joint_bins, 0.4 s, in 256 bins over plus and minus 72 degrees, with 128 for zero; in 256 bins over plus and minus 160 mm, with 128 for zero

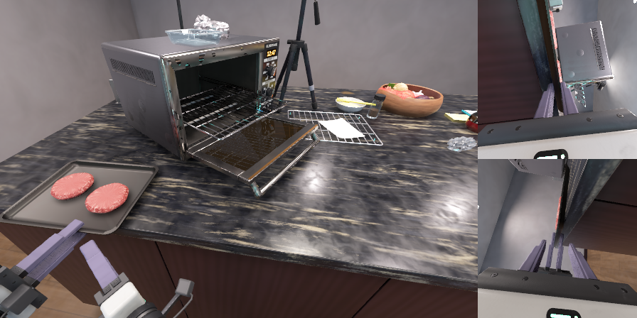R joints 34 -8 -95 88 -52 -38 -4, 327 343 10, 51 86 0, 0 0 -100, 56. L joints -44 17 39 117 -49 33 -5, 380 434 9, 99 -16 -1, 1 0 100, 17. Torso joints 353. Camera 156 14 428, 79 13 -59, 16 -99 0

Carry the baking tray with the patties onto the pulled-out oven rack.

128 128 128 128 128 128 128 112 123 118 122 139 123 119 125 31 128
